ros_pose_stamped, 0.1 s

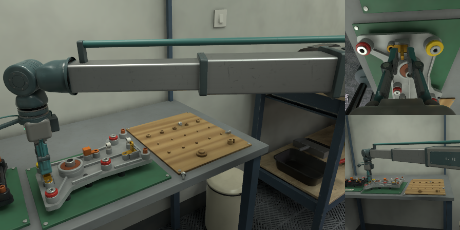R 870 -532 86, 2 -1 -100, 0 -100 1, 16. Base. Camera 916 139 464, -50 -78 -38, -84 55 -1
pose: {position: {x: 0.8701, y: -0.5322, z: 0.0857}, orientation: {x: 1.000, y: 0.001, z: 0.010, w: 0.003}}
gripper: {position: 0.0160}
base: {forward: 0.0000, left: 0.0000, turn_left: 0.000}

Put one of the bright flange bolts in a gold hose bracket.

pose: {position: {x: 0.8701, y: -0.5322, z: 0.0898}, orientation: {x: 1.000, y: 0.001, z: 0.011, w: 0.003}}
gripper: {position: 0.0271}
base: {forward: -0.0002, left: 0.0000, turn_left: 0.000}
